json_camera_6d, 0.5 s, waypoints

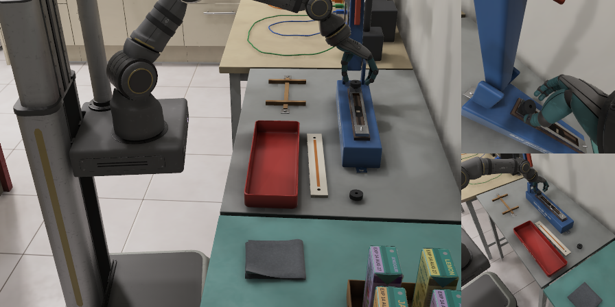R 324 -193 1487, 4 85 53, 96 12 -26, 41, tips 11 13 105, 18 66 105, 3 67 105. Base. Camera 729, -4 -85 -52
{"arm": {"position": [0.324, -0.193, 1.487], "rotation": [0.282, -0.517, 0.808, 0.959, 0.121, -0.257], "gripper": 0.041, "thumb": [0.011, 0.013, 0.105], "index": [0.018, 0.066, 0.105], "middle": [0.003, 0.067, 0.105]}, "base": [0.000, 0.000, 0.000]}

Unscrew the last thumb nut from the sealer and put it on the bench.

{"arm": {"position": [0.321, -0.185, 1.494], "rotation": [0.513, -0.465, 0.721, 0.857, 0.244, -0.453], "gripper": 0.028, "thumb": [0.012, 0.019, 0.105], "index": [0.018, 0.058, 0.105], "middle": [0.003, 0.059, 0.105]}, "base": [-0.001, -0.001, 0.000]}
